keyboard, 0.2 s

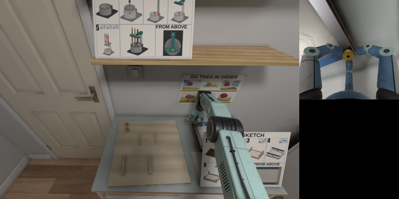R 340 733 629, 0 100 0, -55 0 84, 32, tips 0 -24 132, 21 12 132, -21 12 132. Base. Camera 771, 0 63 78, 100 0 0

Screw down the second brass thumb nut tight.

> q22
